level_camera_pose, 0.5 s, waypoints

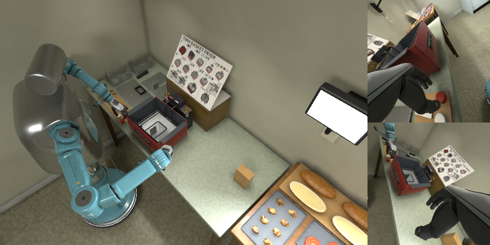R -90 1006 566, 0 100 0, 25 0 97, 58, tips 15 10 124, 21 84 125, 4 83 125. L -435 1268 1063, 0 100 0, -94 0 34, 41, tips 15 -19 124, 21 -75 125, 5 -75 125. Base. Camera 2139, -1 78 62, 100 1 0
R477751392500600500525500597058t500500500i500500500m500500500 L391817516500600500406500534041t500500500i500500500m500500500 B500500500

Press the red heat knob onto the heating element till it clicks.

R477751392500600500525500597059 L391828516500600500406500534042
